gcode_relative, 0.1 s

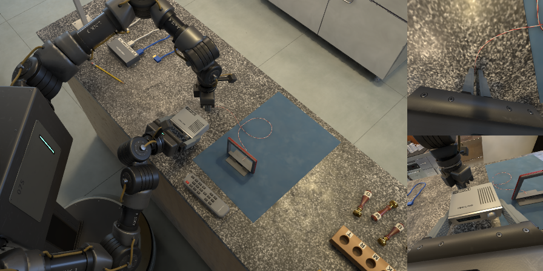R 471 239 958, 58 67 -47, 76 -66 0, 100. L 533 384 872, 0 0 -100, 8 -100 0, 7. Camera 597 -343 1957, -6 49 -87, 100 7 -3

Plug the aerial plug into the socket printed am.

T1 G91 G1 X0.0 Y0.0 Z0.0 A0.0 B0.0 C0.0 S89.7
T2 G91 G1 X-0.4 Y-0.2 Z3.0 A-0.1 B-0.1 C0.5 S0.0
